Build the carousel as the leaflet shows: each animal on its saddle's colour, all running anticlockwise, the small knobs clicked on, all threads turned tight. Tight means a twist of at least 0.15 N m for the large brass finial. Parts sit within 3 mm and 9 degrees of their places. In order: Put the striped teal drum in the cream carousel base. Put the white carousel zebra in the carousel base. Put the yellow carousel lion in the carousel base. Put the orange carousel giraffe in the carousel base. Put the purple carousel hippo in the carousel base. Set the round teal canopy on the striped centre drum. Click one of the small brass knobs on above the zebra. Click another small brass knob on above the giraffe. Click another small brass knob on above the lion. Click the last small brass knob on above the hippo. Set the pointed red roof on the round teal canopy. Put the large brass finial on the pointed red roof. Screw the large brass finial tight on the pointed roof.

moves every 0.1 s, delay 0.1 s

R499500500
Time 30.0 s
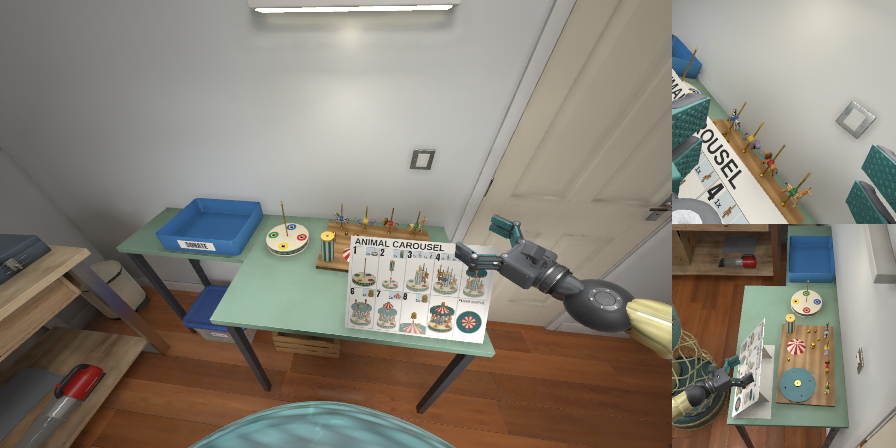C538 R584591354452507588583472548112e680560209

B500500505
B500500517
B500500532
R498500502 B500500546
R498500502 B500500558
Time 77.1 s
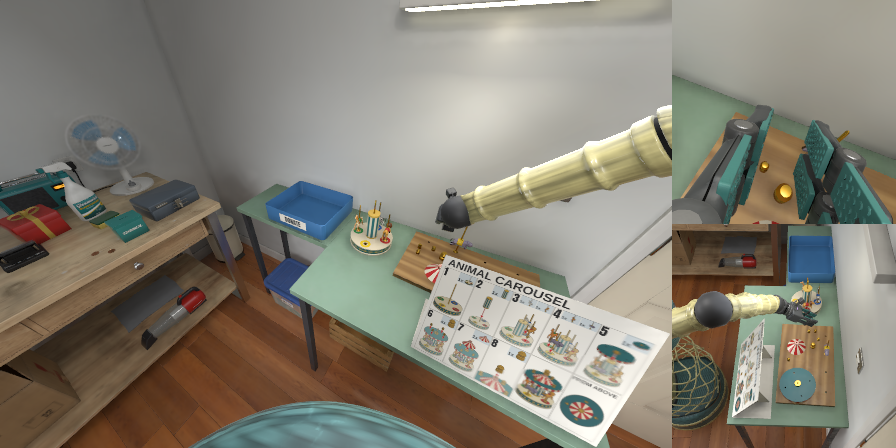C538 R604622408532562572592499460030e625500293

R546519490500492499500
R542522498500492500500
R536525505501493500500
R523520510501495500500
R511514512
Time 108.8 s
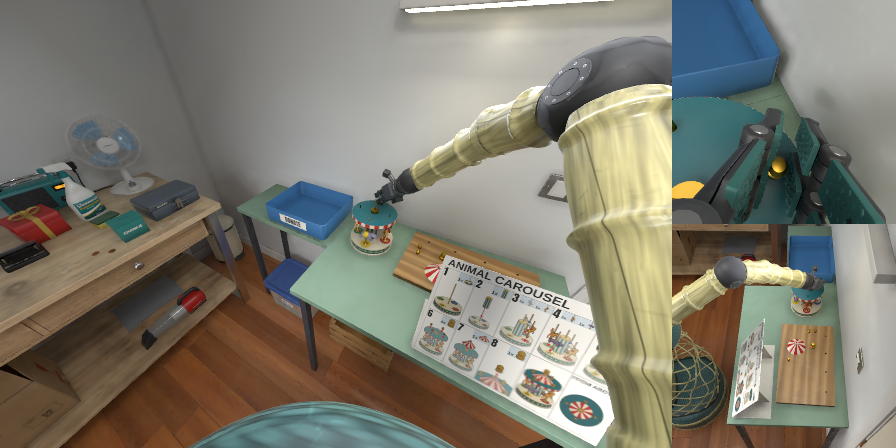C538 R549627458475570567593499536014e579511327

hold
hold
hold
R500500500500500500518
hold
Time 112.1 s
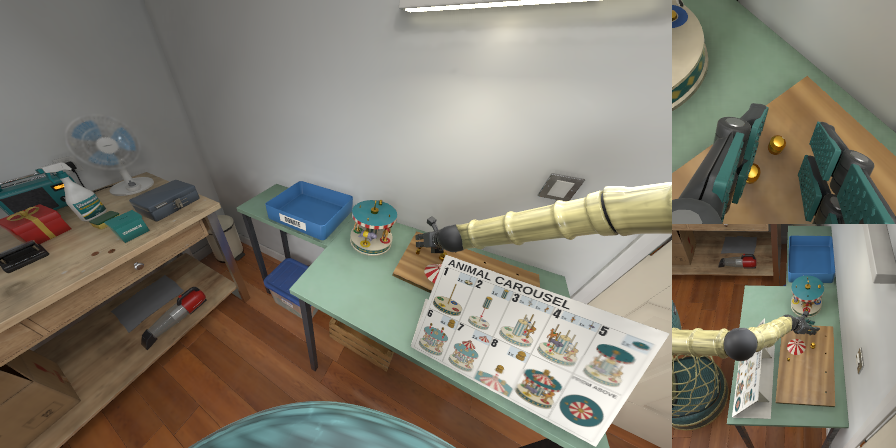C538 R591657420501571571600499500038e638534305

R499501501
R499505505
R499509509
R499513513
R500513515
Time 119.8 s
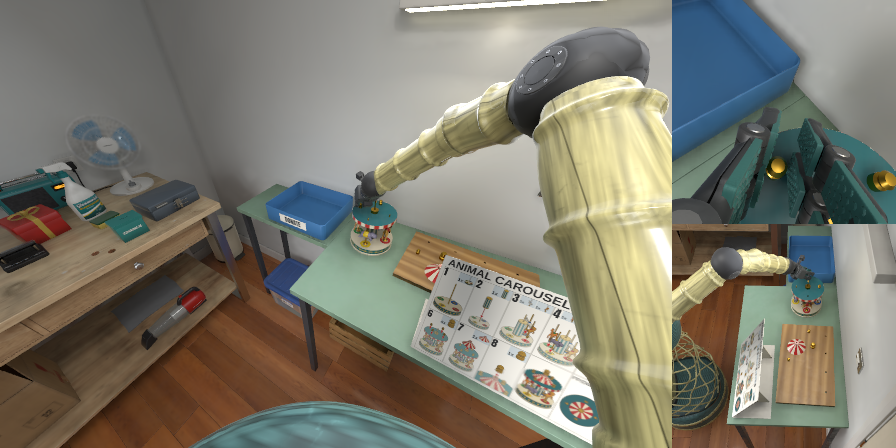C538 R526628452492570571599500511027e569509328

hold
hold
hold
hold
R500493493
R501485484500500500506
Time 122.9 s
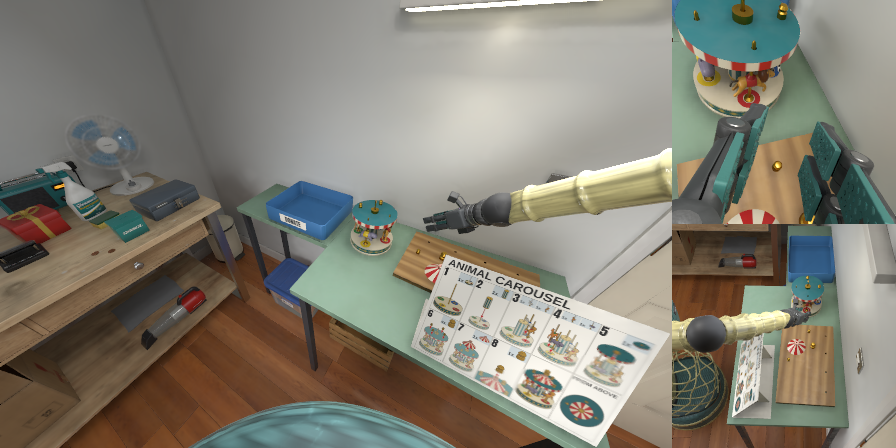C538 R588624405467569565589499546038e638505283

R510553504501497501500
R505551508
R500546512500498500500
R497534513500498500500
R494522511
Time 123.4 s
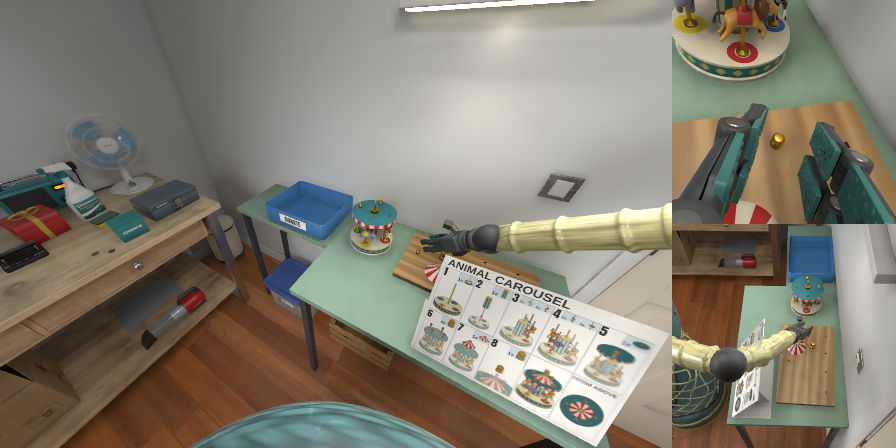C538 R591652409464568564587500550038e651534290

R495509506
R498502502501500500500
hold
hold
R499499500
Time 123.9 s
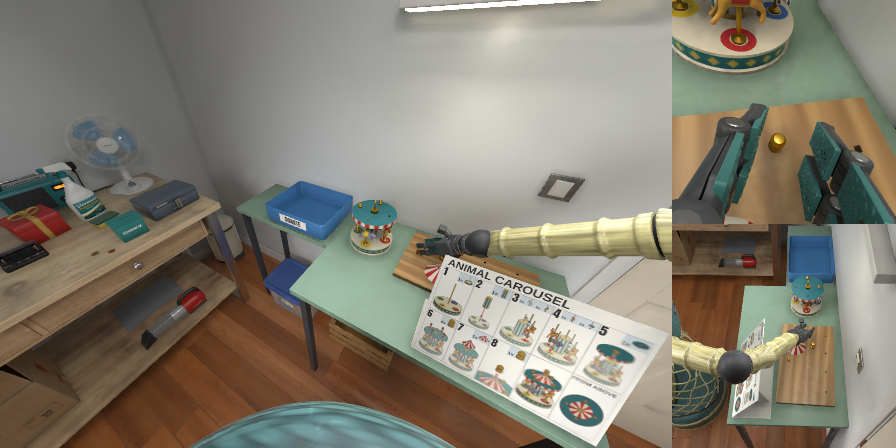C538 R590658412463568564586499551038e652541293

hold
R498499500
R498499500
hold
R499499500
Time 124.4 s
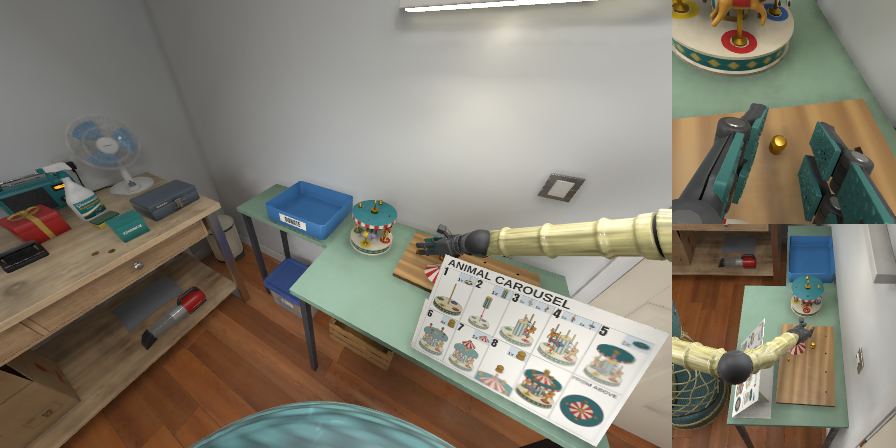C538 R590658412463568564586500551038e652541293

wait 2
R497504504
R494509509
R492513512
R492513513
R493510509
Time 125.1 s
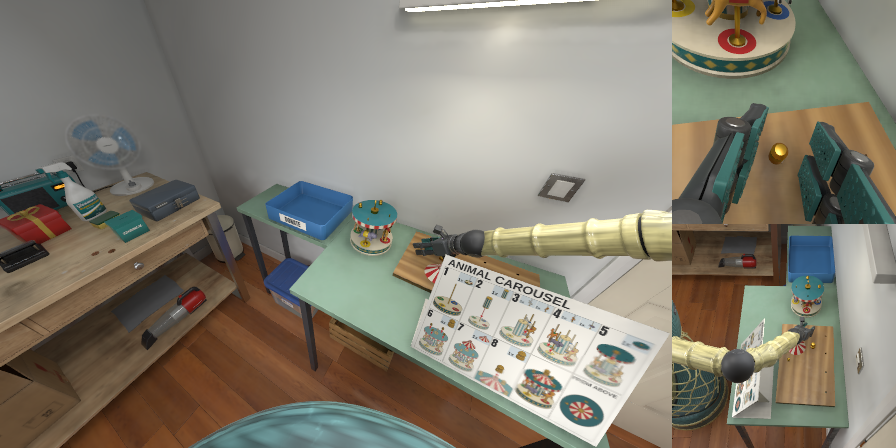C538 R588661415463568564586500551038e650544296

R496505506
R498503503
hold
hold
R500499500500500500462
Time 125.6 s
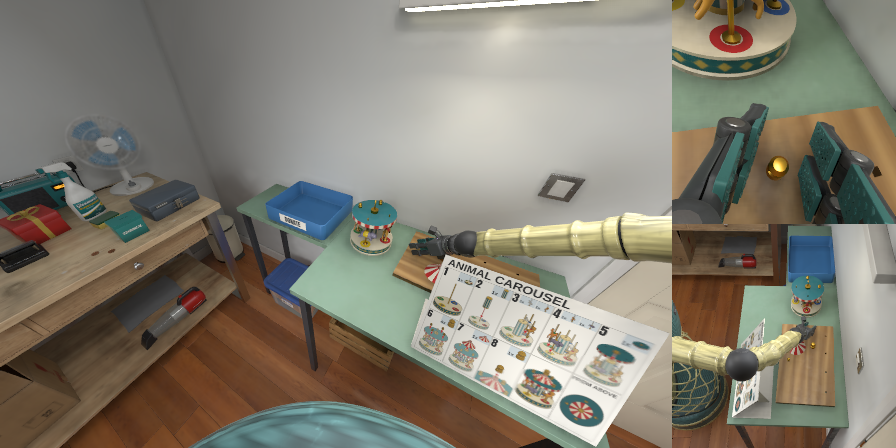C538 R586664418463568564586500551038e649548299

hold
R499499500
hold
hold
hold
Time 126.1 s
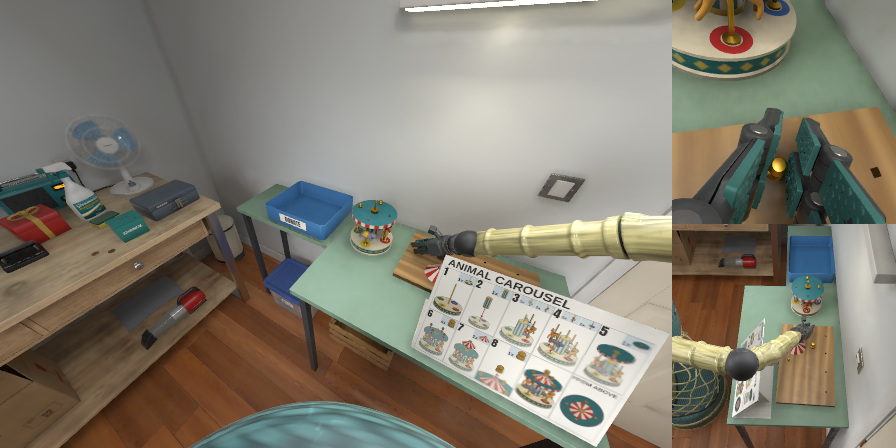C538 R586664418463568564586500551015e649548299

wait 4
R501500500
hold
hold
hold
R499492500
R498482501500502500500
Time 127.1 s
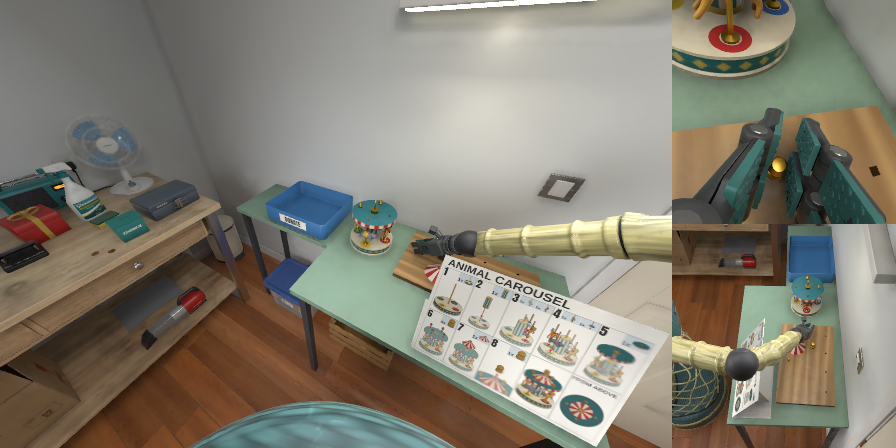C538 R586664418463568564586500551015e649548299

R495469502500504500500
R491460504500504500500
R488454506500505500500
R484453508500505500500
R482453509500505500500
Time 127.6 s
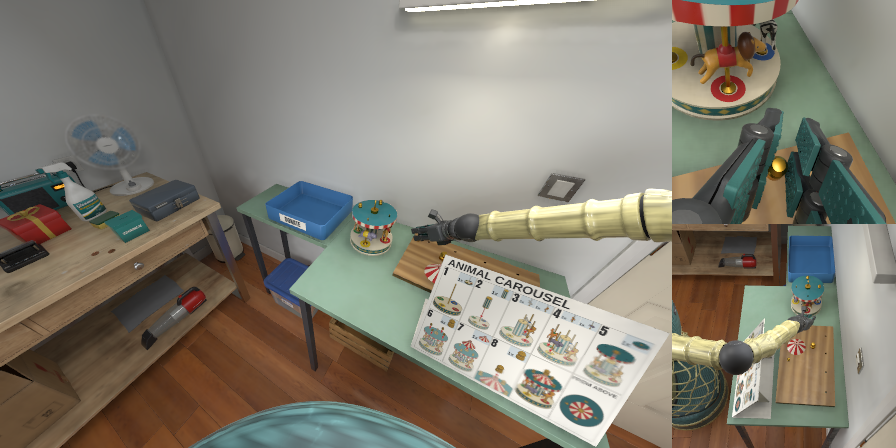C538 R582645421467567567590500544015e647536297

R480454509500505500500
R476457511500507499500
R471460513500508499500
R466467516500509500500
R462477518500510500500
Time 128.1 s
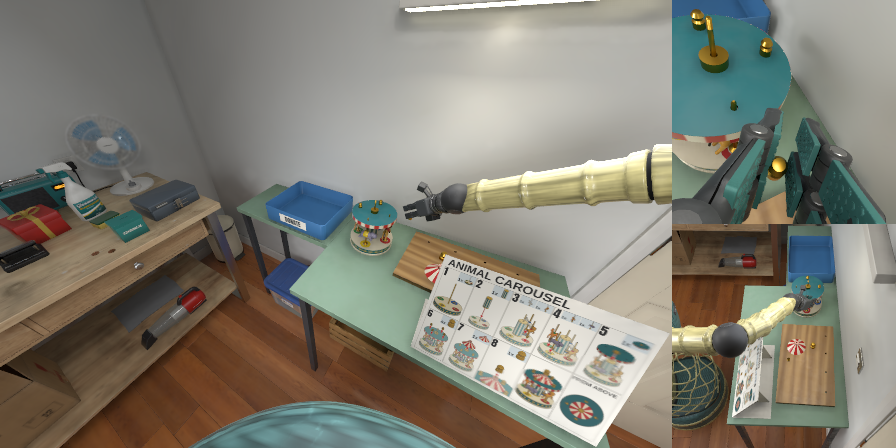C538 R568620428477568570595499531015e636520300

R463490518501510500500
R468500516501509500500
R480509510501507501500
R492512504501504501500
R498509500
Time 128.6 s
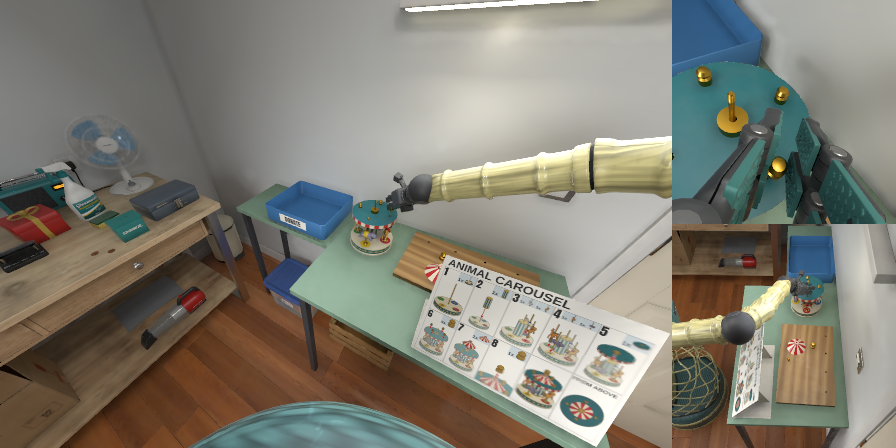C538 R555621435488567573599500517015e629526310

hold
hold
hold
hold
R500501500
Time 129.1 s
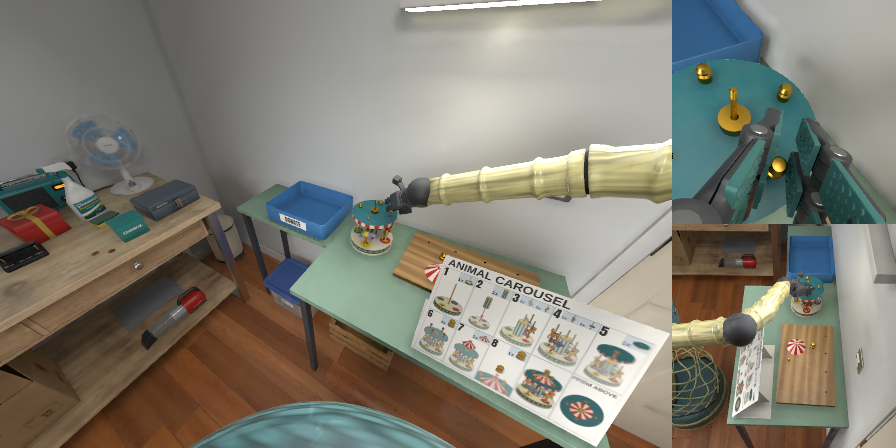C538 R554622435487567573599500517015e629527310

R499503500
R498504500
R499505500
R500506500
R500506500
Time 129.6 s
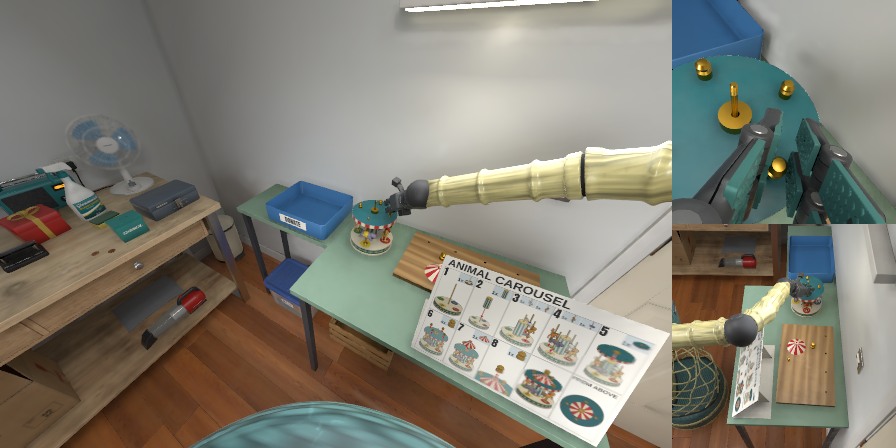C538 R554624435487567573599500517015e629528311

R499505500
R499505500
R500505500
R500504500
R500504499
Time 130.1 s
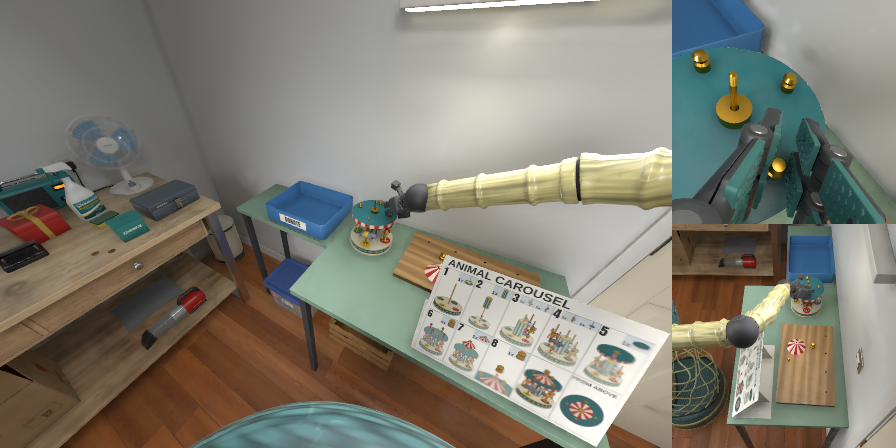C538 R554627435487567573599500517015e630531312

R499505499
R499506500
R500507501
R500508500
R500509500
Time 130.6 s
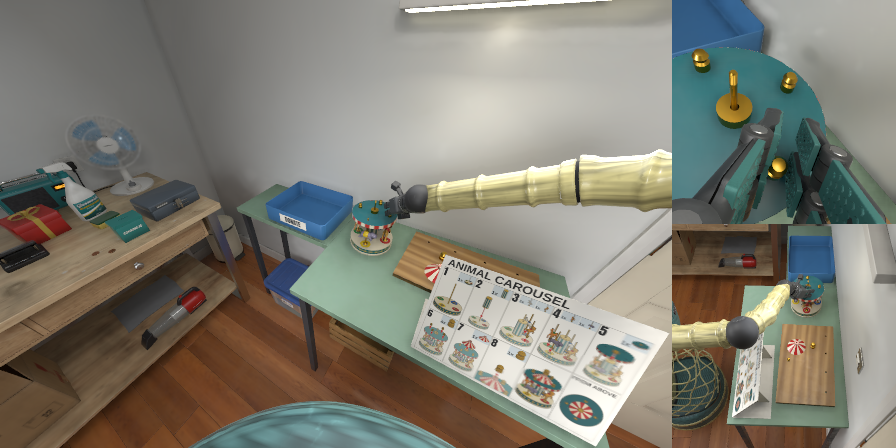C538 R554627435487566574599500517015e630532312

R500510500
R500511501
R500501501
hold
hold
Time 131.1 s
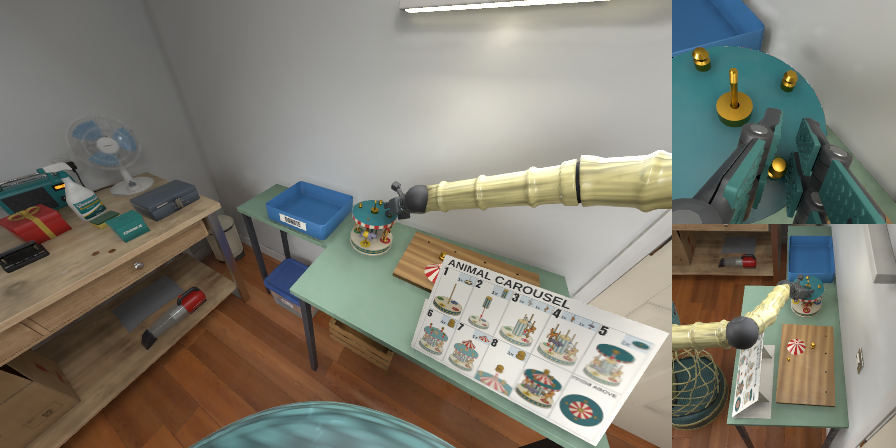C538 R554627435487567573599500517015e630531311

hold
hold
hold
R500501500500500500517
hold
hold
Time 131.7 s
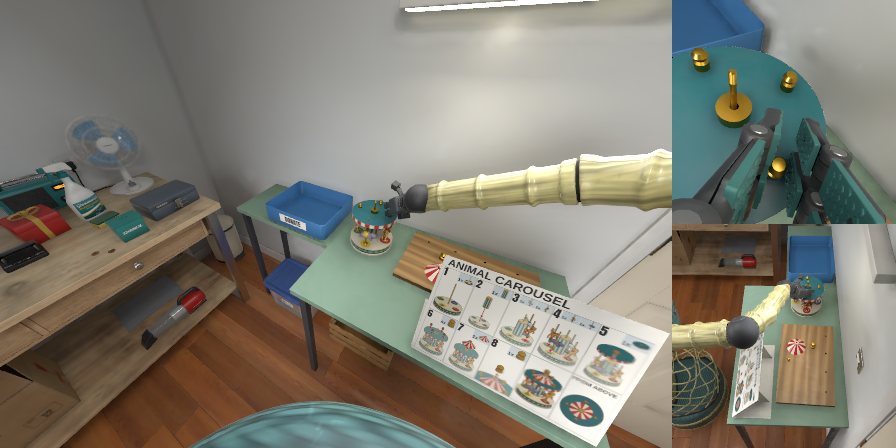C538 R554628435487567573599500517025e630532312

hold
hold
hold
hold
R501494493
R503488485500499500506
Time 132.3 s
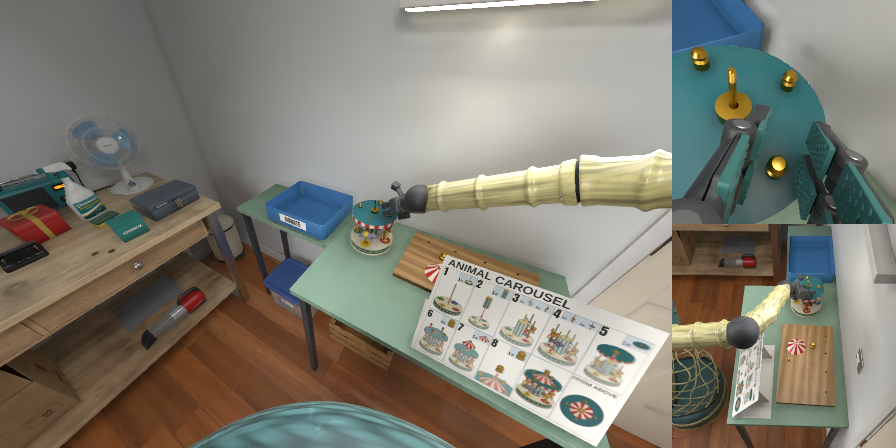C538 R554628435487567573599500517032e630531312

R508485476499494500500
R514487469498489499500
R524494464497485499500
R531503463496483499500
R531509468496485499500
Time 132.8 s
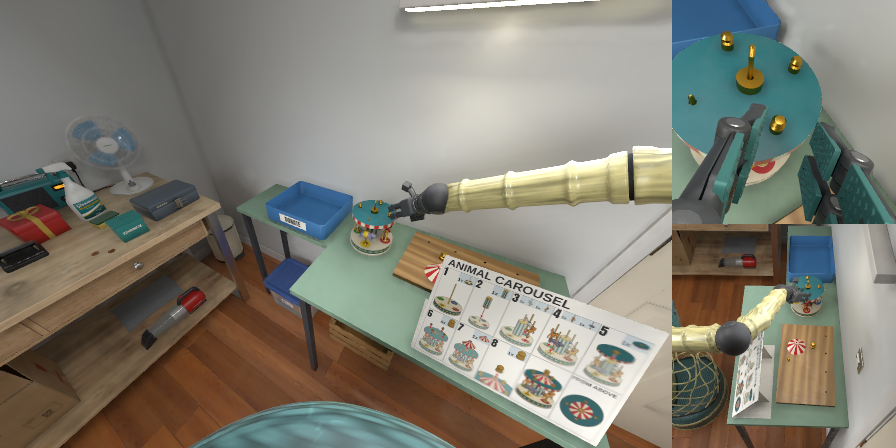C538 R562622419476569568594499534038e638518296

R527511473497487499500
R526513476498489499500e447441501
R532513473498488498500e442447505
R537515468497486497500e454462504
R540518465496485497500e474480502
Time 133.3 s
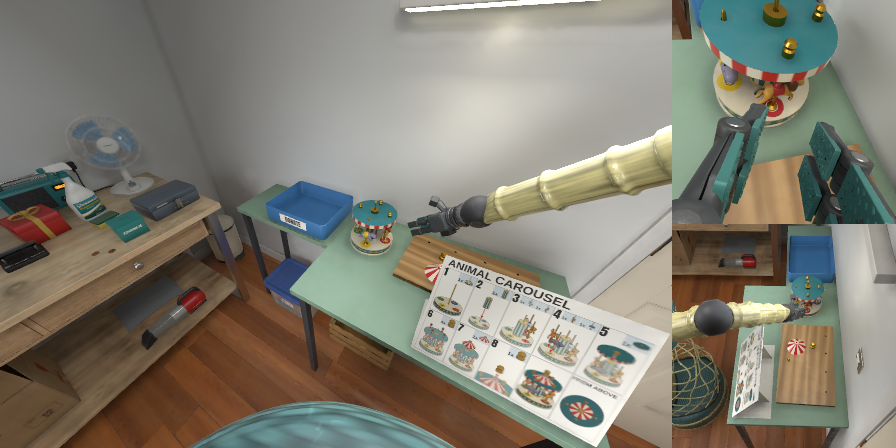C538 R579628404462572558583499555038e621496293

R542519465496485498500
R540518466497485498500
R538518466497485497500
R539518466497485497500
R539519466497485497500
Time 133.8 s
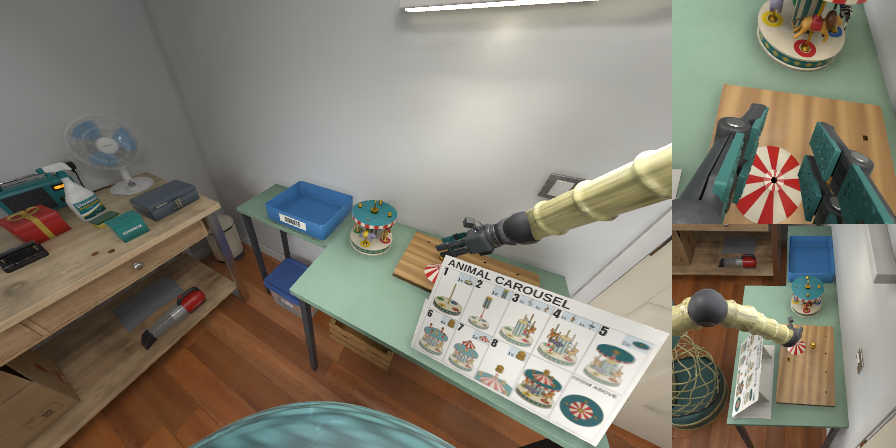C538 R600638385451576543565500576038e621495292

R539521467498485497500
R535524468498484497500
R525528474498485497500
R513530482498487497500
R500526492498491498500
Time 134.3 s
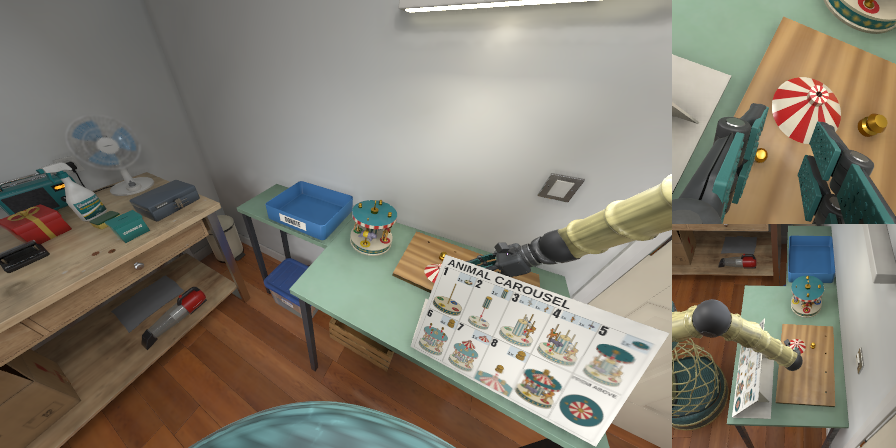C538 R616650369445579526542500591038e627503294

R494518499499495498500
R494509501
hold
hold
hold
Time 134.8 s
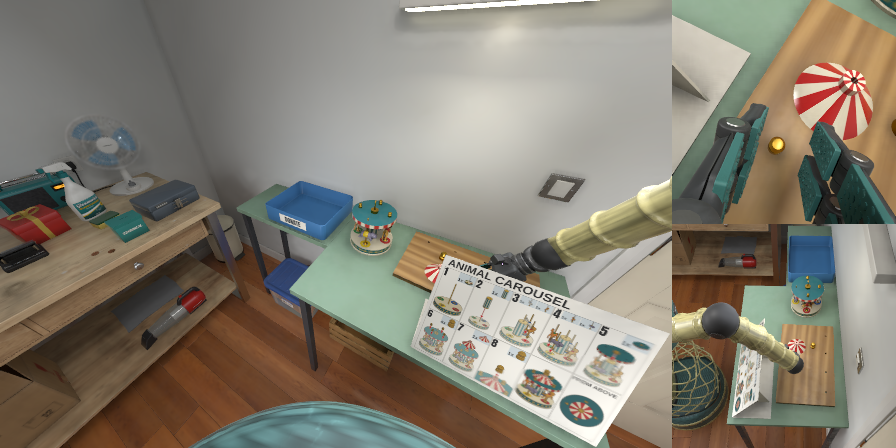C538 R615657368445581521536500593038e627507297

R496505501
R491511501
R489515502
R489515503
R491511503
